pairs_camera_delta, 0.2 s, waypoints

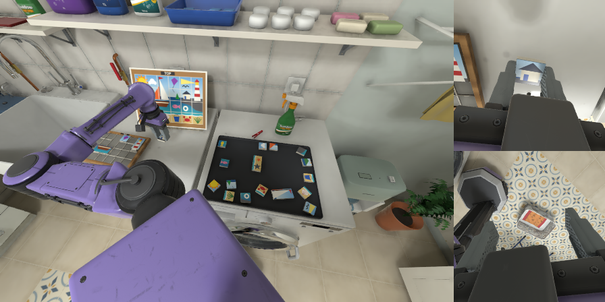R 519 384 -112, 0 61 79, 64 61 -47, 94. L -289 -68 713, 1 61 80, 94 27 -21, 37. Base. Head 50 52. Camera 609, 0 -61 -79

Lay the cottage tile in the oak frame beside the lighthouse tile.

R: position x=-1 y=+0 z=+0 | L: position x=-90 y=+12 z=+16 rotation rx=+0.0 ry=-2.5 rz=-2.5 grip=-10 | base forward=+0 left=+0 turn_left=+0.1 | head pan=-0.1 tilt=+0.0
